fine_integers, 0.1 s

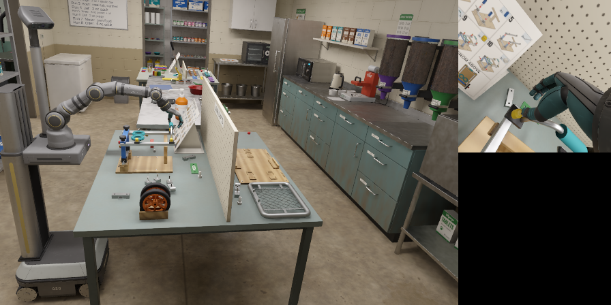R 690 -1 214, 0 -1 -100, 100 1 0, 28, tips 13 19 104, 18 59 105, 4 59 105. Base. Camera 649 -1850 831, 18 90 -38, 98 -17 8
68997,-76,21414,22070,22283,-58,2786,1281,1868,10429,1752,5919,10495,390,5909,10514,0,0,0

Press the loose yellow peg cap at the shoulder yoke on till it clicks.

69109,-73,21314,22067,22273,-41,2822,1302,1855,10399,1748,5913,10497,393,5916,10510,11,3,-5
